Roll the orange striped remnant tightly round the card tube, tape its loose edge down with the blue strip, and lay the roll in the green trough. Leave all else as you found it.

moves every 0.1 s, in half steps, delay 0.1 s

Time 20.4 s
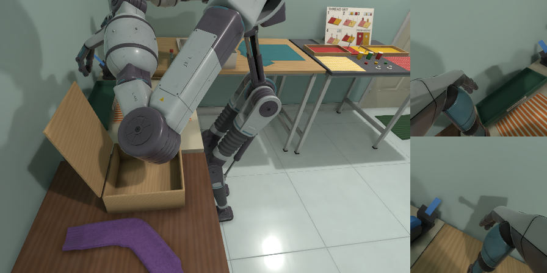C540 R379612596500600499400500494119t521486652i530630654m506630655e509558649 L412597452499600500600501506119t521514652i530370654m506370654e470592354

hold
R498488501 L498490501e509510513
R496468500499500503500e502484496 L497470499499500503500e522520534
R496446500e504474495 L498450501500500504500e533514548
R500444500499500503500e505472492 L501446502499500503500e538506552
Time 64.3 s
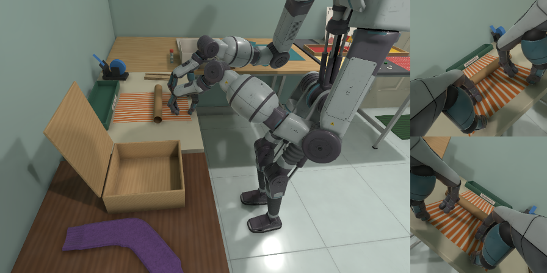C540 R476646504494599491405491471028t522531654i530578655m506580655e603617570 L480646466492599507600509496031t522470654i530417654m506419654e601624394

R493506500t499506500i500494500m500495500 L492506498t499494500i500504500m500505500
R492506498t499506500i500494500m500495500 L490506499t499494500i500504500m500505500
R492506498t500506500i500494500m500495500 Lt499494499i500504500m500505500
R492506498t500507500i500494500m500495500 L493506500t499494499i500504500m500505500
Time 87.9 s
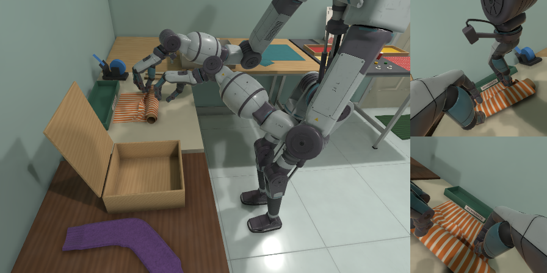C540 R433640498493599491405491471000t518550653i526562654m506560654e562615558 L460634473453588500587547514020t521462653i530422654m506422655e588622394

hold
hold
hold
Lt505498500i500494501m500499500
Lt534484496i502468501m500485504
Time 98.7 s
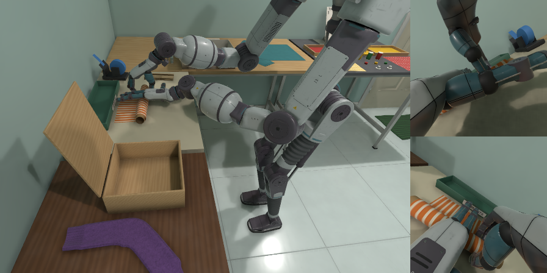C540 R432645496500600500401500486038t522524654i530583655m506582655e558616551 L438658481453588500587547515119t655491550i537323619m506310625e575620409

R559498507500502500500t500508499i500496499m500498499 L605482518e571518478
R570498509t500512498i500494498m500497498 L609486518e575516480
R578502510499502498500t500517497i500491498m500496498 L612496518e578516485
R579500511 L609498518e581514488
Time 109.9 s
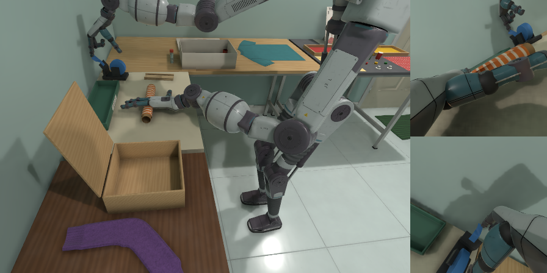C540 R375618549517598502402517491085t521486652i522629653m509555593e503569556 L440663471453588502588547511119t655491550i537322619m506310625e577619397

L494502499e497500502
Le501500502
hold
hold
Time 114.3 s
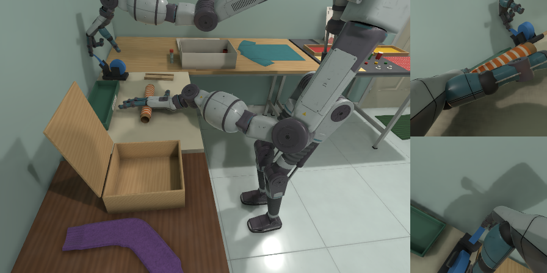C540 R374617548517598502402517491081t522489652i521627654m509555593e503568555 L439663471453588502588547511119t655491550i537323619m506310625e576619397

R498498501t500511501i500489501
R500498500500502500500t500511500i500489500
Rt500511500i500490500
Rt500511500i500489500
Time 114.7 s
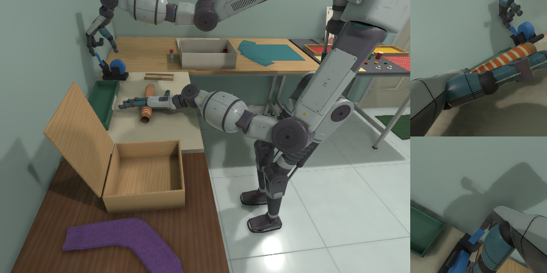C540 R374617548517599502402517492058t522504653i521611654m509555593e503568555 L439663471453588502588547511119t655491550i537323619m506310625e576619397

R499500498t500511500i500489500
R499500498501502502500t500511500i500489500
R499502498499502503500t500510500i500489500
R502502499t500509500i501489500
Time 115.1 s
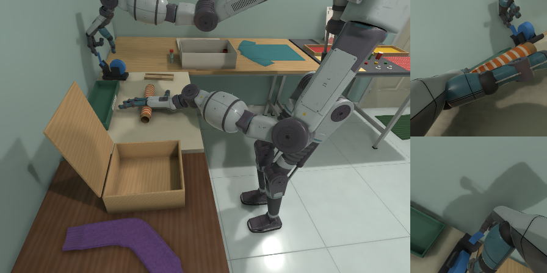C540 R374617548516599502402517493041t522516653i521599655m509555593e503569555 L439663471453588502588547511119t655491550i537323619m506310625e576619397

Rt500509500i501489500
R499502498499502503500t500509500i501489500
R499504498t500509500i500495500
R502504499499502503500t500504500i501495500
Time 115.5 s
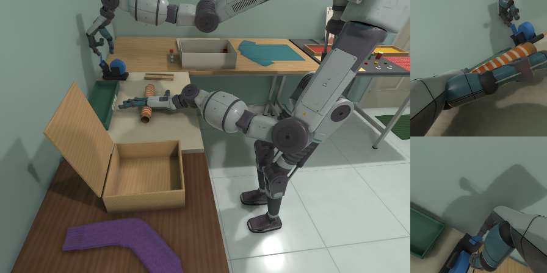C540 R374617547515599501401515494024t522526653i522586655m509555593e504570555 L439663471453588502588547511119t655491550i537323619m506310625e576619397

R502504499500502504500t500502499i500496499
R502506499500502504500t500500499i500499500
R499504498500502504500t500503500i500499500
R500502500500502504500t500503500i500497500
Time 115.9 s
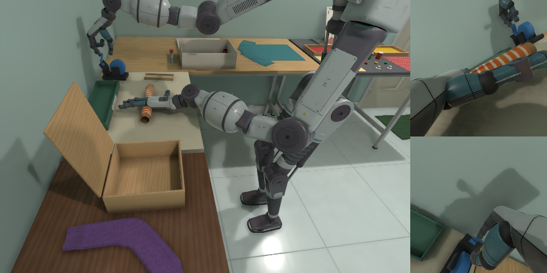C540 R374618547512599501401512495019t522530653i523583654m509555593e506573556 L439663471453588502588547511119t655491550i537323619m506310625e576619397

R500506500499502506500t500508499i501492498m500500496
R500508500499502506500t500501500i500501500m499500500
R499506498500502507500i500503501
R499504498499500510500i499505501m500500502
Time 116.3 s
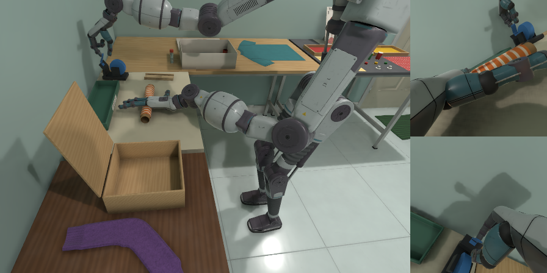C540 R374619547509600500400509496012t522535653i523580654m508555591e508575556 L439663471453588502588547511119t655491550i537323619m506310625e576619397

R497504499500500512500m500500501
R497506499500502512500
R496504498500502512500
R497508499500502512500
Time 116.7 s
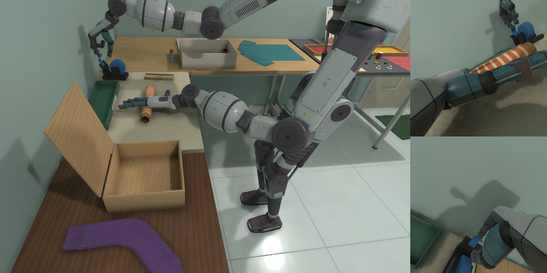C540 R373619547500600500400501497016t521533653i523584655m508555593e512580557 L439663471453588502588547511119t655491550i537323619m506310625e576619397

R497506499499502513500
R497506499499502513500
R497506499499500513500
R496502498500500514500
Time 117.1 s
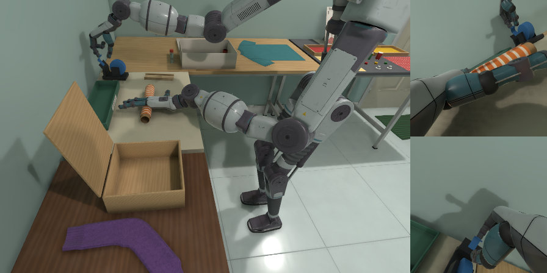C540 R372620547490600500400490498016t522533653i523584655m508555593e516584558 L439663471453588502588547511119t655491550i537323619m506310625e576619397

R497506499500502514500
R496506498500502514500
R496504500500502514500
R497504499501502513500
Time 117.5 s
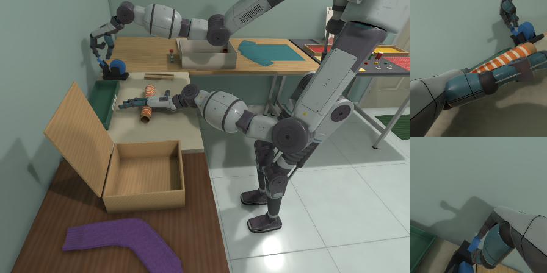C540 R371621546482598500402482500016t522533653i523584655m508555593e520588559 L439663471453588502588547511119t655491550i537323619m506310625e576619397

R497502499500502512500
R499504498499500510500
R497502499
hold
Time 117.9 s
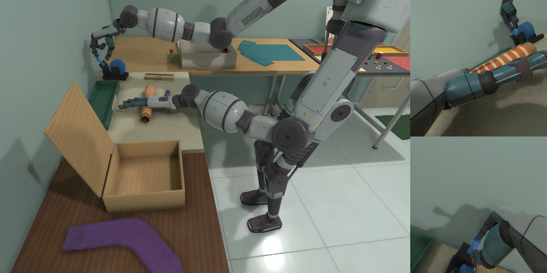C540 R371621546474597500403474500016t522533653i523584655m508555593e522590559 L439663471453588502588547511119t655491550i537323619m506310625e576619397

hold
hold
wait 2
R500496500
R497492499
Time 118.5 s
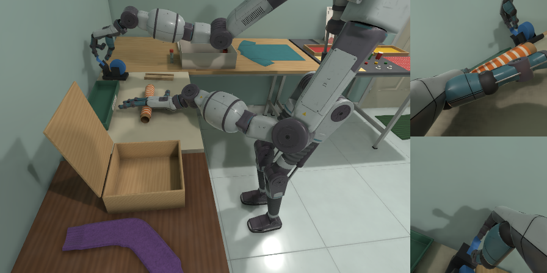C540 R370621546474597500403474500016t522533653i523584655m508555593e522590559 L439663471453588502588547511119t655491550i537323619m506310625e576619397

R494488499
R492490498501500502500
R492496498
R494502499
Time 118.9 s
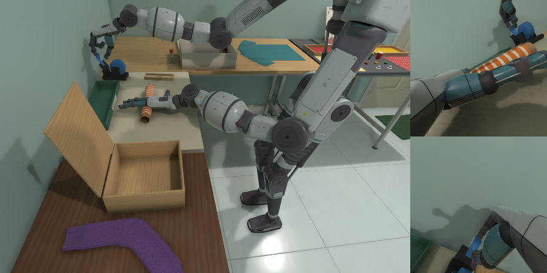C540 R369619546473596500404473500016t522533653i523584655m508555593e521589558 L439663471453588502588547511119t655491550i537323619m506310625e576619397

R497506499
R500508500
R500508500
R500508500
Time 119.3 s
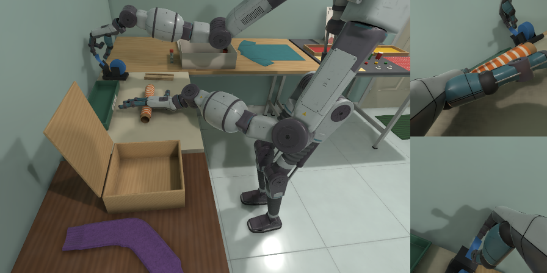C540 R369620546473596501404473500016t522533653i523584655m508555593e521590558 L439663471453588502588547511119t655491550i537323619m506310625e576619397

R500508500
R503506501
hold
R500502500
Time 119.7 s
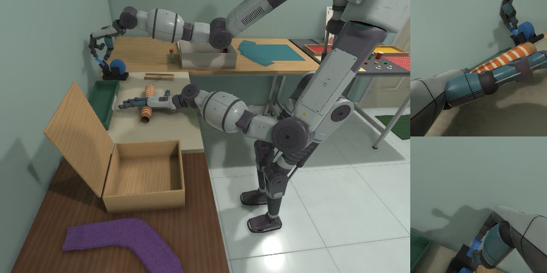C540 R369621546473596501404473500016t522533653i523584655m508555593e522590558 L439663471453588502588547511119t655491550i537323619m506310625e576619397

hold
hold
hold
R500498500t500501500i500499500
R498496501t500505500i501496500
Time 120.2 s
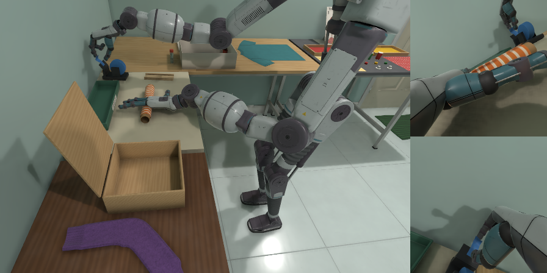C540 R369622546473596501404473500016t522533653i523584655m508555593e522590558 L439663471453588502588547511119t655491550i537323619m506310625e576619397

R499494503498500501500
R499494503i501496500
R498496504t500503500i500496500
R497496502501500502500t500503500i500496500
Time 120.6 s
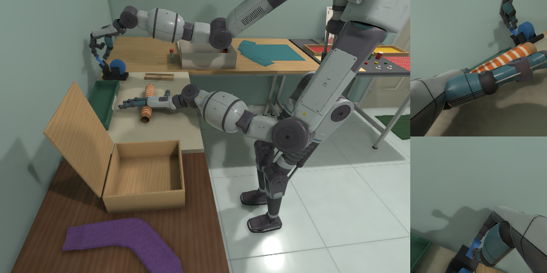C540 R369620546473596500404473500009t522537653i524579655m508555593e522590558 L439663471453588502588547511119t655491550i537323619m506310625e576619397

R496498500t500503500i500496500
R496498500t499503500i500496500
R494498502t499503500i500496500
R494498502t500504500i501496500
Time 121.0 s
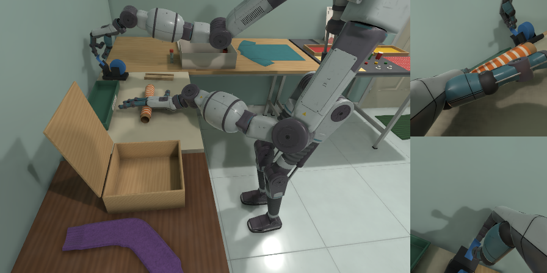C540 R368620547472596500404472500003t521541653i524575655m508555593e521589558 L439663471453588502588547511119t655491550i537323619m506310625e576619397

R494500499499500503500t500504500i500496500
R494498499t500504500i500496500
Rt500504500i500496500
Rt500504500i501495500
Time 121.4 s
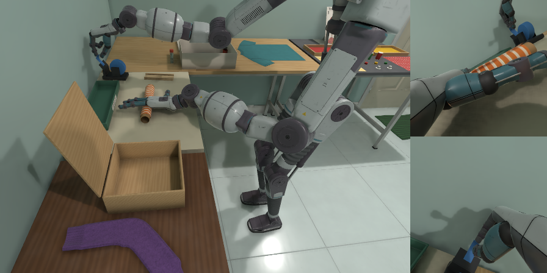C540 R367619547471596500404471500000t521546653i524569655m508555593e521589558 L439663471453588502588547511119t655491550i537323619m506310625e576619397

R498500501t500504500i501495500
Rt500504500i501495500
Rt500504500i501495499
R500502500t500505500i501495499
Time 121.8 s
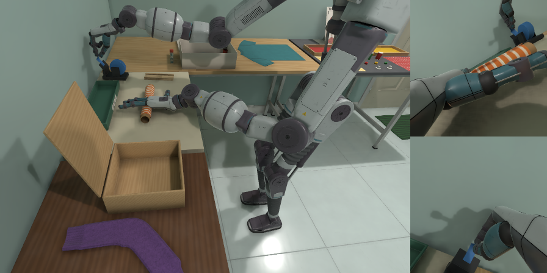C540 R367619547471596500404471500000t521548654i525565655m508555593e521589558 L439663471453588502588547511119t655491550i537323619m506310625e576619397

Rt500503499i500496499
Rt501507498i501492498m500500499
Rt501510497i502488496m500499496
Rt501512496i502486495
R504500500t501512496m500500496
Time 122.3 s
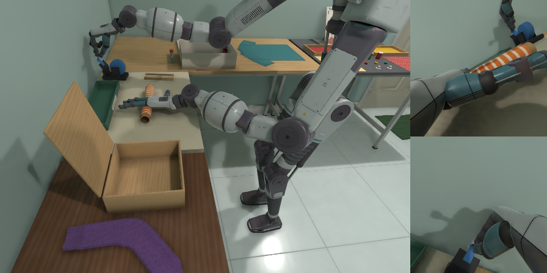C540 R367619547471596500404471500000t521548654i526565655m508554590e521589558 L439663471453588502588547511119t655491550i537323619m506310625e576619397

R507498500501500502500m500500496
R512496500499500503500m500500496
R516494499499500503500m500500496
R519494500499500503500m501500496
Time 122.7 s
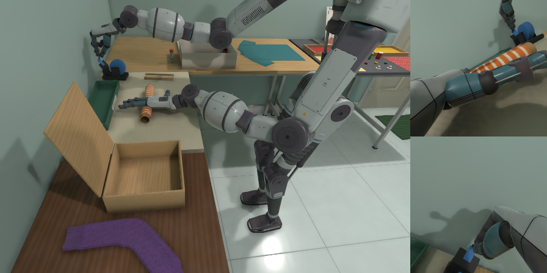C540 R369618547469595500405469500000t521548654i525565655m508554586e523591559 L439663471453588502588547511119t655491550i537323619m506310625e576619397

R517498501m501500496
R516498499501500502500m500500496
R516498499501500502500m500501497
R516498499m500501498
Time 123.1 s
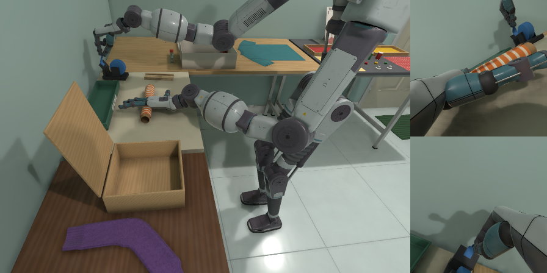C540 R373618547468595500405468500000t521548654i525565655m509554581e527594561 L439663471453588502588547511119t655491550i537323619m506310625e576619397

R516496499m500502498
R515496497m500501499
R513494499499500498500
R512484500498500494500
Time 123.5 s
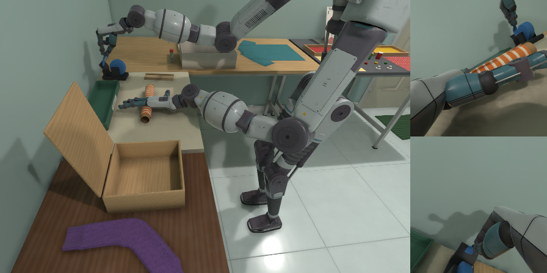C540 R376617547468595500405468500000t521548654i525565655m509556579e530595562 L439663471453588502588547511119t655491550i537323619m506310625e576619397

R512476500499500491500
R511466495501500487500
R512464492500498486500
R508466495500498488500
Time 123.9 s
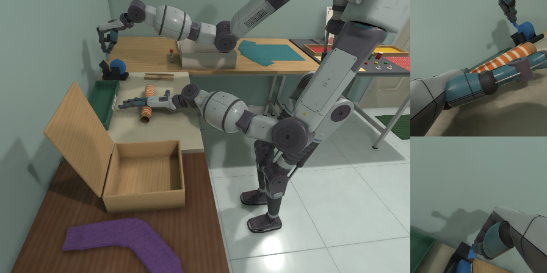C540 R379610546475597500403475500000t521548654i525565655m509556579e527593563 L439663471453588502588547511119t655491550i537323619m506310625e576619397

R507476496501500490500
R503486498
hold
hold
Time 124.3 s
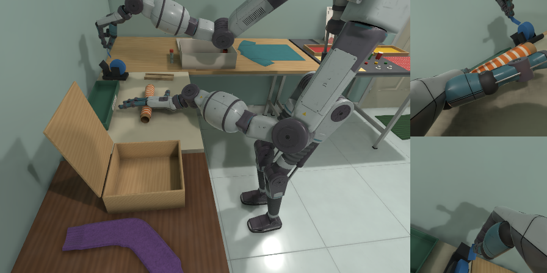C540 R380607545479598500402479500000t521548654i525565655m509556579e525591563 L439663471453588502588547511119t655491550i537323619m506310625e576619397

hold
R505496492498500501500
R515492483497502502500
R532488468495504503500
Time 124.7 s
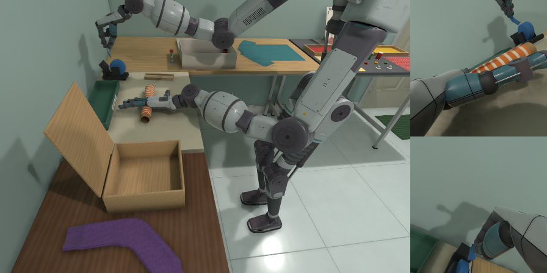C540 R382606544478598499402478501000t521548654i525565655m509556579e526592563 L439663471453588502588547511119t655491550i537323619m506310625e576619397

R547486455492506503500
R564488444492506503500
R574494438491508504500
R581502434489508505500
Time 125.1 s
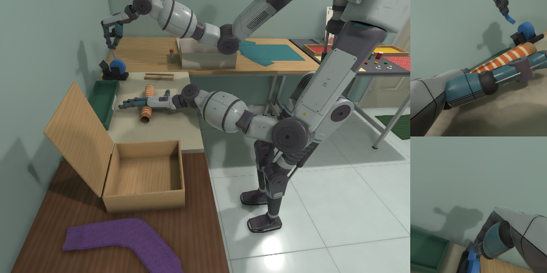C540 R394604533475597495403476506000t521548654i525565655m509556579e536600560 L439663471453588502588547511119t655491550i537323619m506310625e576619397

R584506434489510505500
R584512434488510503500
R584514434488508503500
R585518436488508503500
